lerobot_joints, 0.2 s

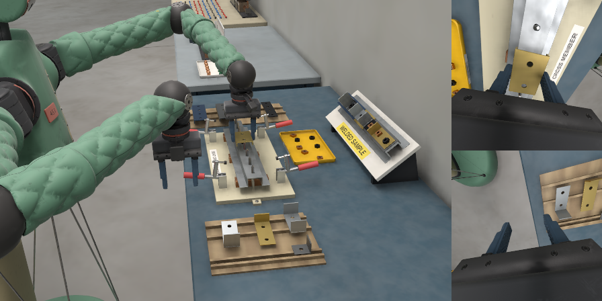R joints 107 79 -100 138 -83 92 -31, 507 -360 171, 0 -1 -100, 100 0 0, 62. L joints 101 32 -105 108 96 -79 -16, 717 35 99, 0 0 -100, -100 0 0, 54. Torso joints 623. Base. Camera 518 -1413 748, 9 90 -43, 99 -11 -4
{"right_j1.pos": 107.5, "right_j2.pos": 78.5, "right_j3.pos": -99.9, "right_j4.pos": 137.8, "right_j5.pos": -83.1, "right_j6.pos": 92.4, "right_j7.pos": -30.9, "right_grip.pos": 56, "left_j1.pos": 101.4, "left_j2.pos": 32.1, "left_j3.pos": -104.9, "left_j4.pos": 108.4, "left_j5.pos": 95.9, "left_j6.pos": -78.6, "left_j7.pos": -15.6, "left_grip.pos": 49, "t1.pos": 622.8, "forward.pos": 0.0, "left.pos": 0.0, "turn_left.pos": 0.0}

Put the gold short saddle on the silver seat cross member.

{"right_j1.pos": 107.5, "right_j2.pos": 78.5, "right_j3.pos": -99.9, "right_j4.pos": 137.8, "right_j5.pos": -83.1, "right_j6.pos": 92.4, "right_j7.pos": -30.9, "right_grip.pos": 56, "left_j1.pos": 100.6, "left_j2.pos": 32.1, "left_j3.pos": -105.0, "left_j4.pos": 108.2, "left_j5.pos": 95.4, "left_j6.pos": -77.9, "left_j7.pos": -15.7, "left_grip.pos": 40, "t1.pos": 622.9, "forward.pos": 0.0, "left.pos": 0.0, "turn_left.pos": 0.0}
